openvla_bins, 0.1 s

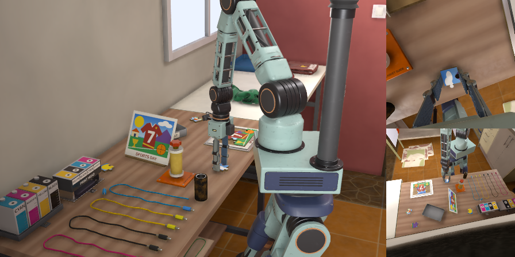R 106 133 1725, 2 93 37, 55 -32 77, 47. Base. Camera 795, -1 -93 -37

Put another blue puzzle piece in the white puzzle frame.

128 124 126 128 130 129 78 128 128 128
